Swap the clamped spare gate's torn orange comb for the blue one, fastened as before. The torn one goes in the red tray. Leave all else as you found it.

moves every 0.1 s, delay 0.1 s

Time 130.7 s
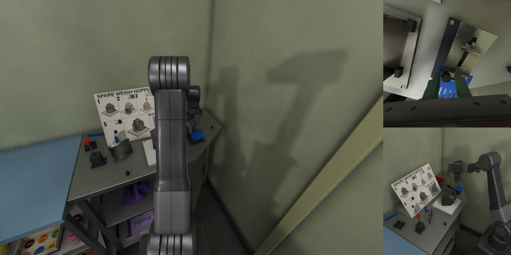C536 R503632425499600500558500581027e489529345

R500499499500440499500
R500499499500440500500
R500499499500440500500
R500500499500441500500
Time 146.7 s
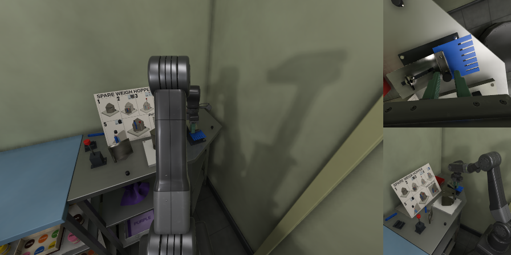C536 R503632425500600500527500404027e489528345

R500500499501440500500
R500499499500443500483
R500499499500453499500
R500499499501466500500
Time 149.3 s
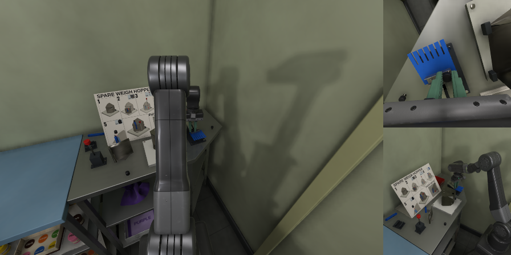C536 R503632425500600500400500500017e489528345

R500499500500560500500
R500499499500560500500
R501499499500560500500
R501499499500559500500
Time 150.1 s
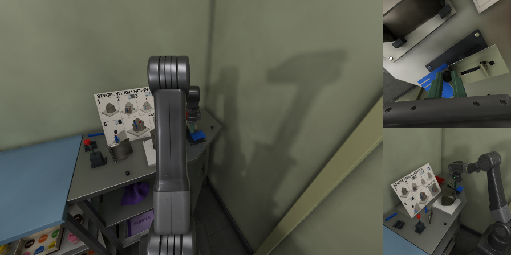C537 R501636422500600500523500597017e486531342

R501499499500560500500
R501499499500557501510
R501499499500547501500
R501499499500534500500
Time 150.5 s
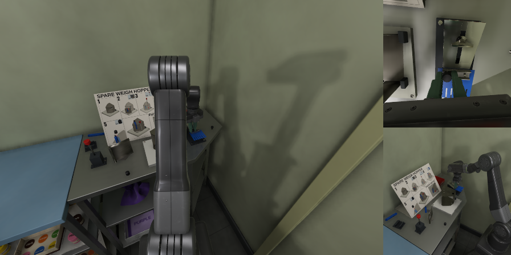C537 R501636422500600500589500546017e486532342

R501499498500518500500
hold
R499500499
hold
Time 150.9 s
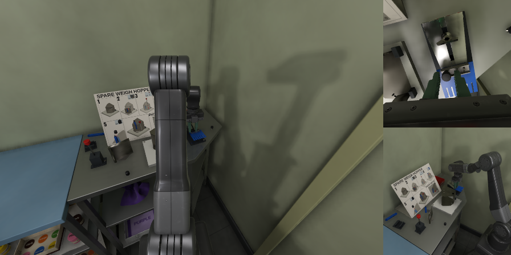C537 R503635424500600500597500524027e488531344

hold
hold
R500499499500488500500
R500499499500475500500
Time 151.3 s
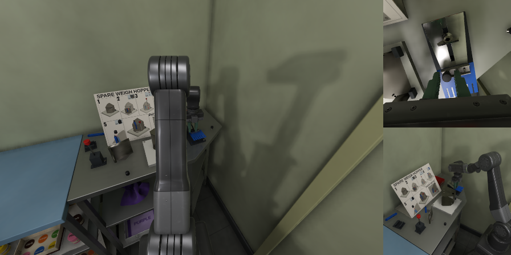C537 R503635424500600500596500527027e488531344

R500499499500461500500
R500499499500449500500
R499499499500444499500
R499499499500443500500
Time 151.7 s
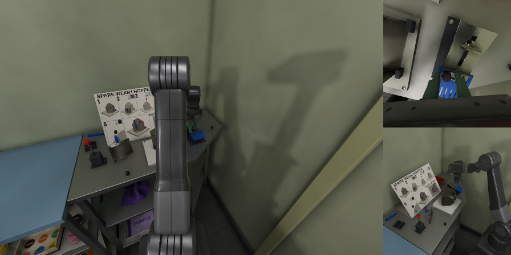C537 R503635424500600500561500579027e488531345

R499499498500443500500
R500499499501443500500
R500498499501443500500
R500499499500443500500
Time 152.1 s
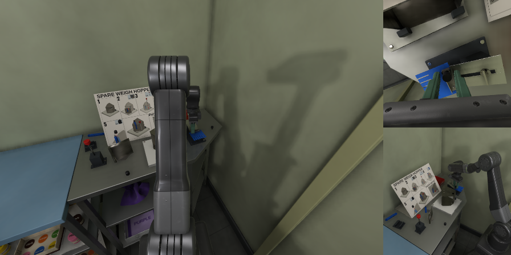C536 R503632425500600500480500598027e489528345

R500499499500443500500
R499499499500443500500
R499499499500443500500
R500499499500445500483
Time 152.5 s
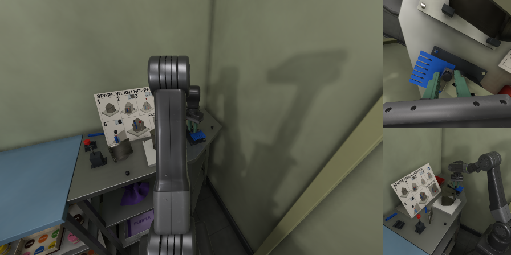C536 R503632425500600500413500548027e489528345

R500499499500455500500
R500499499501468500500
R499499499501482500500
hold
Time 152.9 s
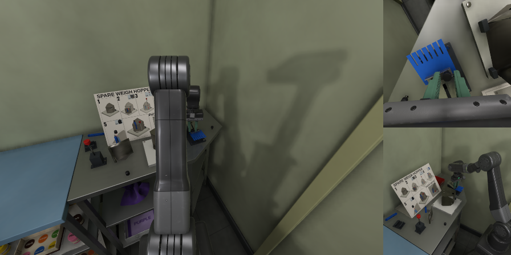C536 R503632425499600500400499491017e489528345

hold
hold
R500499499500500499493
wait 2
R500499499500511500500
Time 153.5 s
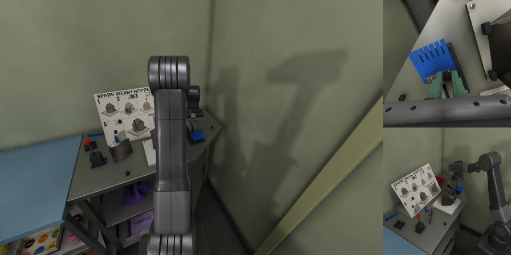C536 R503632425500600500401500488017e489528345

R500499499500524500500
R499499499500538500500
R499499499500548500500
R499499499500553500500
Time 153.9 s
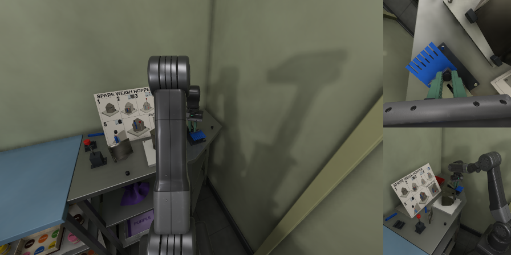C537 R502635424500600500405500532017e487531344

R499499499500554500500
R499499499500554500500
R499499499500554500500
R499499499500554501500
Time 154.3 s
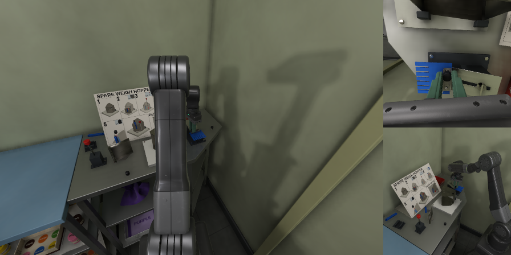C537 R502635424500600500458500591017e487531344

R499499499500553501500
R499499499500554500500
R499499499500552500500
R500499499500543500500
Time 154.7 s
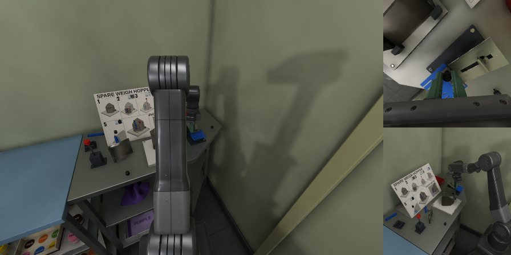C537 R502635424500600500535500594017e487531344

R500499499500531500500
R500499498500517500500
hold
hold
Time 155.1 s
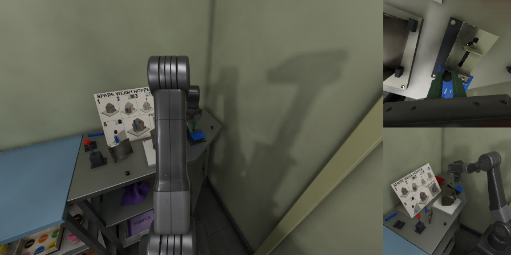C536 R503632425500600500567500574017e488528345

R500499498500501500513
hold
hold
hold
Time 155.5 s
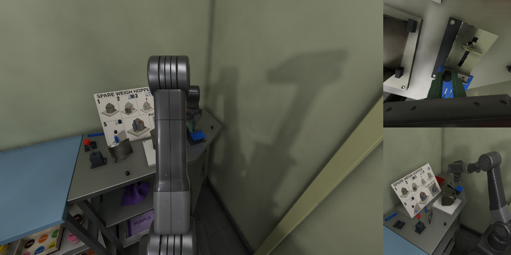C536 R503632425500600500567500574016e489528345

hold
hold
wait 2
R500497499500493500500
R500495500500485500500
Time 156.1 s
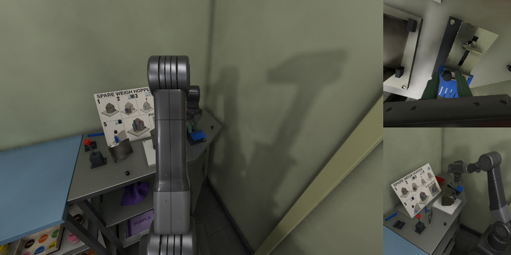C537 R502635424500600500568500573030e487531344

R503491502500474500500
R508490506500464500503
R515491511500458500500
R521495516500456500500
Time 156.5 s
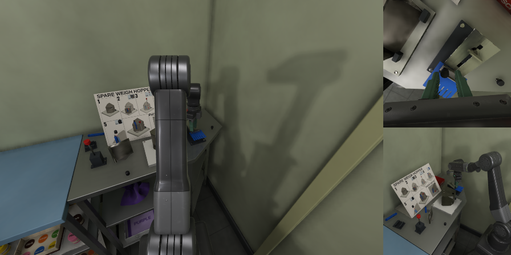C537 R504632425500600500537500593030e488531344

R524497519500455500500
R525499519500455500500
R525499519501455500500
R525499520501455500500
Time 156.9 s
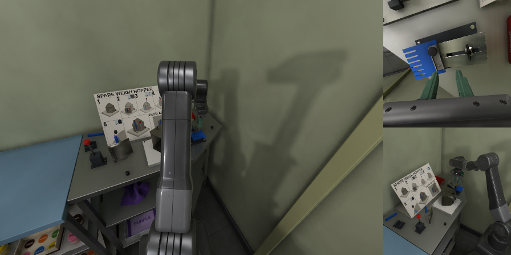C536 R514628434500600499470501595033e494533351

R525499520500455500500
R526500520500455500500
R525500520501455500500
R524500519501455499500
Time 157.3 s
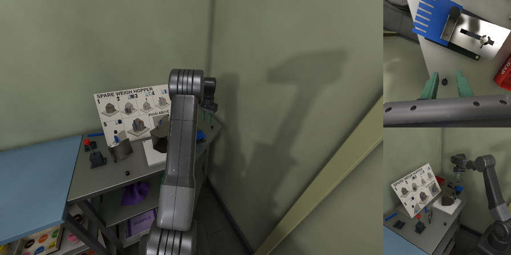C536 R526628443499600499417500556033e499541359

R520504515501455499500
R516510511500456500500
R509516507500461500500
R503519502501469499500
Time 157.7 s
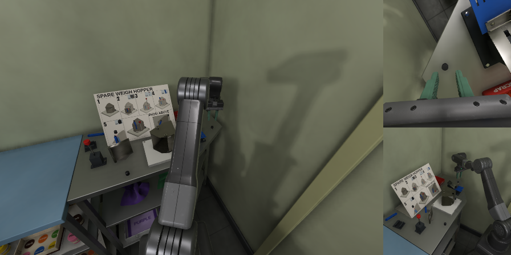C536 R535630451499600500400499492033e504549366

R500515499501480499500
R499509499500490500500
R499504499
hold
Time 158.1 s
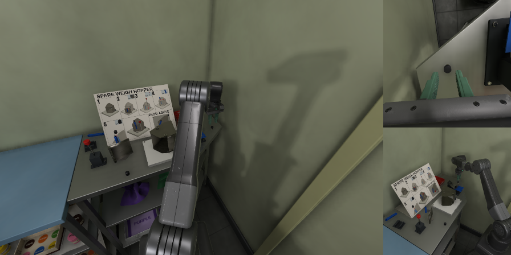C536 R536637452500600500408500460033e505552368

hold
hold
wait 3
R498499499
hold
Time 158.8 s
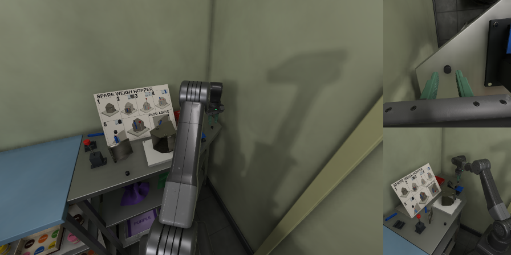C536 R536637451500600500409499460033e505552368

hold
hold
R499503498
R499509498
R499514499
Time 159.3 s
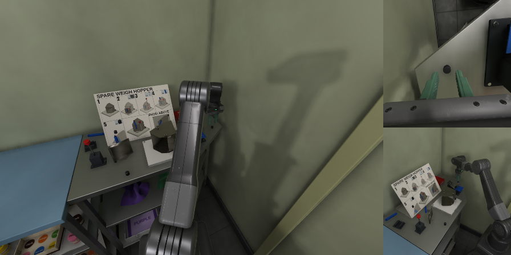C536 R535638451500600500409500460033e505552368

R500516499
R500513499
R499508499
R499503499
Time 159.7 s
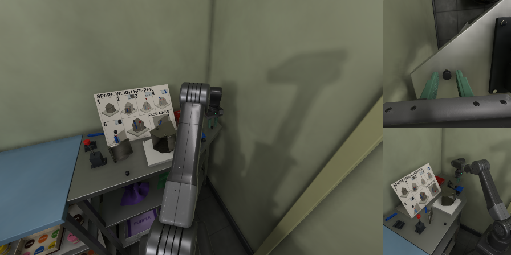C536 R535644451500600499409499460033e505554370

hold
hold
R499499499500500500477
hold
hold
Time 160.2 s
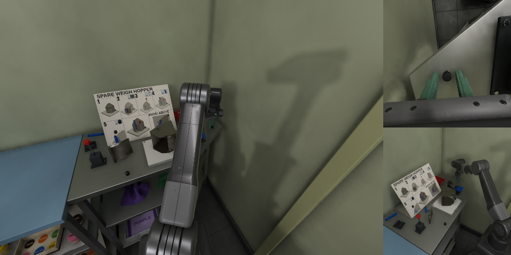C536 R535646451500600500409499460033e505554370

hold
hold
hold
R500499499501500500493
hold
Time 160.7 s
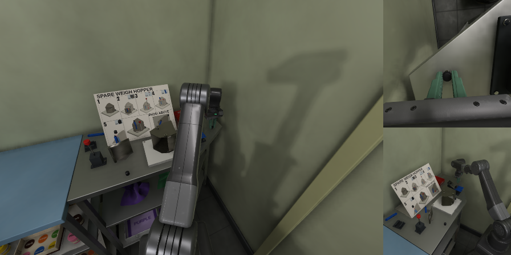C536 R535646451500600499409499460017e505554370

hold
hold
R499497499500494500500
R499493498500487500500
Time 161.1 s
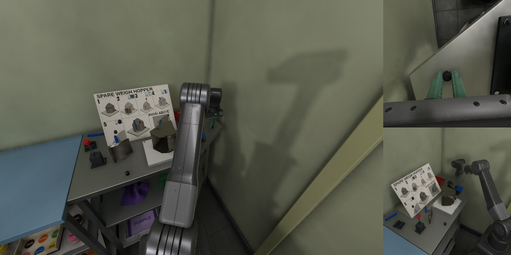C536 R535646451499600500409500460017e505554370

R498486497500477499500
R497479497500467499500
R496473496500462500500
R495469495500460500500
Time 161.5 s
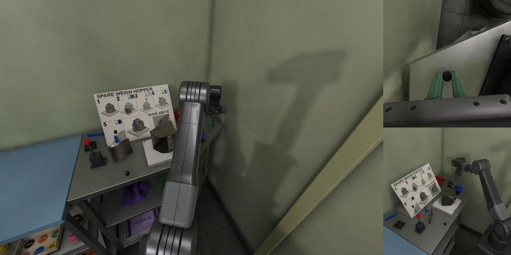C536 R535640451500600500427500432017e504552368

R493469493500458500500
R491471492500458500500
R487479488500458500500
R483486483500458500500
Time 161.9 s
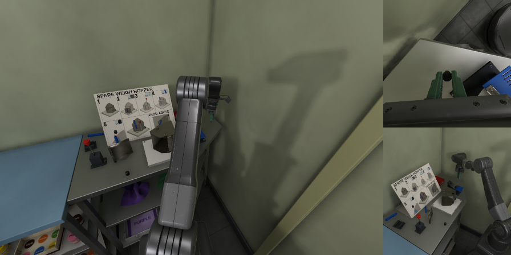C536 R532628448500600500481500402017e502546364

R479493479500458500500
R477497477500459500500
R475499476500459500500
R475499476500458500500
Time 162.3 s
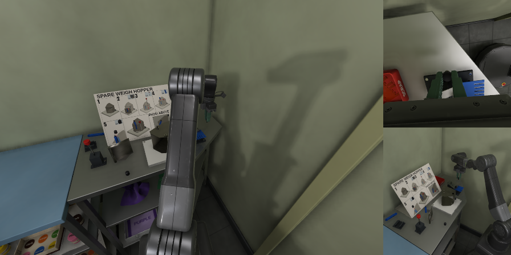C536 R524624440500600500542500409017e498537356

R476500477500458500500
R479502479500460500500
R484506484500467500500
R489509489500475501500
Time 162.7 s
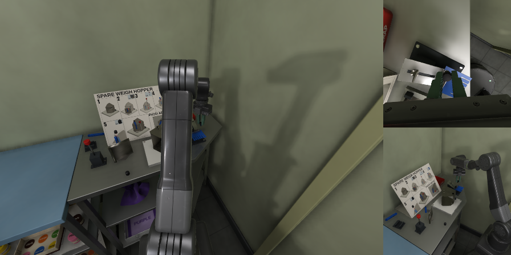C537 R514628430500600500587500451017e492533347

R495509495500486501500
R498507498500495500500
R500503499500499500500
R500500499
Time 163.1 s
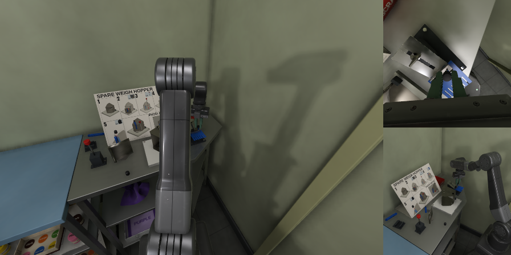C537 R511631428500600500596500473017e491533347

hold
hold
R499501499
R499502499
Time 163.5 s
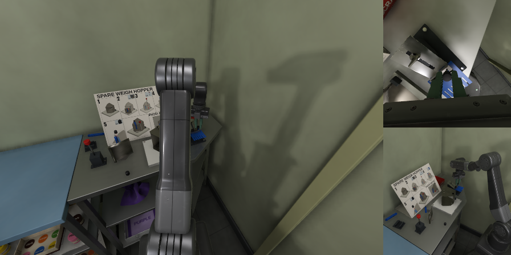C537 R511632428500600500596500473017e491533347

R500504499
R500505499
R500505499
R499503499
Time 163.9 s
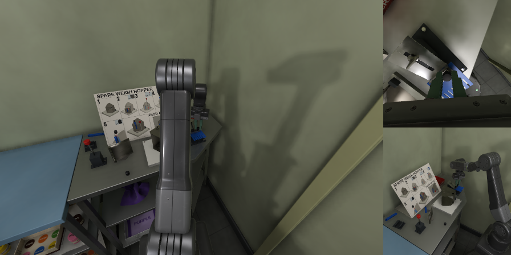C537 R511634428500600499596500473017e491533347

hold
hold
R500501499500512500500
R500501499500526500500
R500501499500541500500
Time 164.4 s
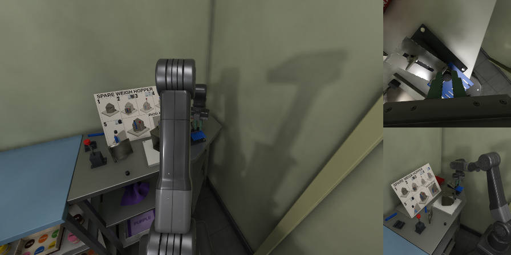C537 R511634428500600500594500467017e491534348

R500501499500554500500
R500501499500559500500
R500501499500560500500
R500501499500561500500
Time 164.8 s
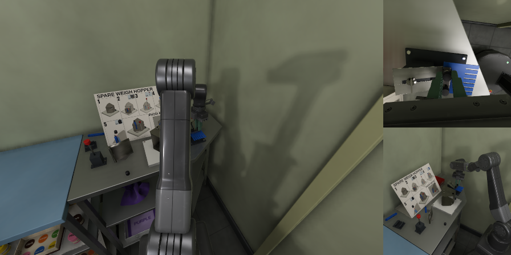C537 R511634428500600500548500412017e491533348

R500501499500561500500
R500501499500560500500
R500501499500560500500
R500501499500560500500
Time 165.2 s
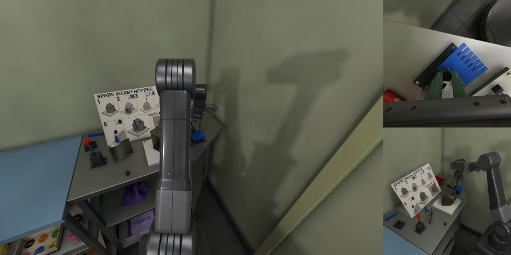C537 R511634428500600500461500408017e491533348

R500501499500560500500
R500501499500561501500
R500501499500561501500
R499501499500560501500
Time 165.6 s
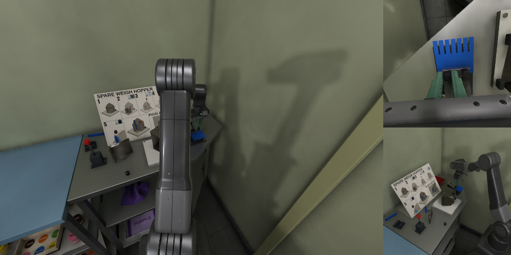C537 R511634428500600500404500473017e491533348

R499501499500560501500
R499501499500561501500
R500501499500561501500
R500501499500560501500
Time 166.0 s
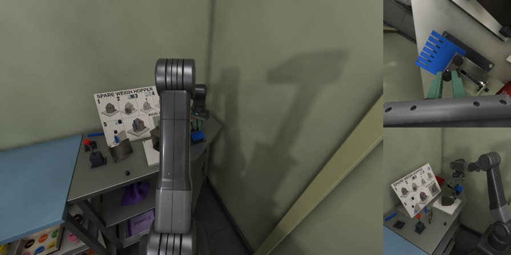C537 R511634428500600500419500558017e491533348

R499501499500560501500
R499501499500560501500
R499501499500561500500
R499501499500561500500
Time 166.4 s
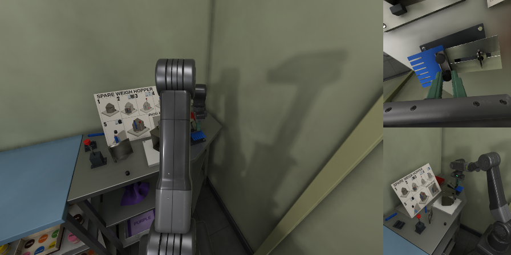C537 R511634428500600500495500600017e491533348

R499501499500560501500
R499501499500560501500
R500501499500558500510
R499501499500548500500
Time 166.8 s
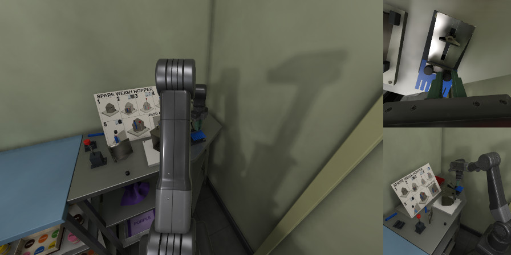C537 R511634428500600500575500566017e491533348

R499501499500535500500
R499501499500519500500
hold
R500499499
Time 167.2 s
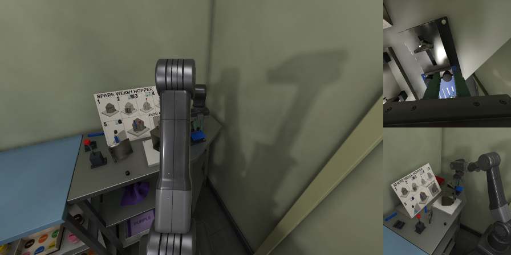C537 R511635428500600500598500519027e491534348

hold
hold
hold
R500499499500488500500
